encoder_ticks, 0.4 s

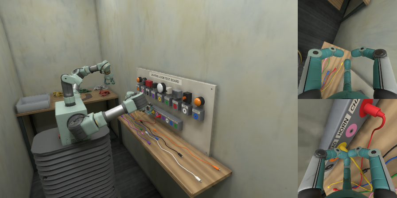R joints 110 16 -105 104 -146 90 68, 607 -14 98, 71 2 -71, -71 -1 -71, 1, tips 0 -7 130, 9 4 133, -8 4 133. L joints 158 57 -130 104 -140 134 41, 435 480 284, 29 51 -81, 40 71 58, 21, tips 0 19 133, 16 -9 133, -16 -9 133. Torso joints 218. Base. Camera -2 -1140 640, 44 84 -31, 88 -48 -4
3302,2228,858,3236,385,3077,2818,1,0,-7,130,9,4,133,-8,4,133,3846,2692,571,3236,458,3572,2515,21,0,19,133,16,-9,133,-16,-9,133,218,0,0,2048

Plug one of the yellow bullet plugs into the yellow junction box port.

3310,2230,860,3252,387,3087,2824,25,0,-21,133,17,10,133,-17,10,133,3751,2632,631,3309,466,3616,2703,21,0,19,133,17,-9,133,-16,-9,133,218,0,0,2048
